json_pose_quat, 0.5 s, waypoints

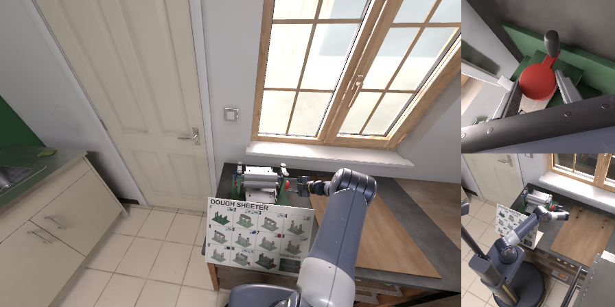R 674 -116 80, 48 72 -50, -71 -2 -70, 55. Base. Camera 28 161 798, 78 8 -61, 10 -99 0
{"arm": {"position": [0.674, -0.116, 0.080], "rotation": [0.499, -0.714, 0.491, 0.010], "gripper": 0.055}, "base": [0.000, 0.000, 0.000]}

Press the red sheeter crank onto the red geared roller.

{"arm": {"position": [0.674, -0.124, 0.080], "rotation": [0.499, -0.715, 0.490, 0.010], "gripper": 0.043}, "base": [0.000, 0.000, 0.001]}
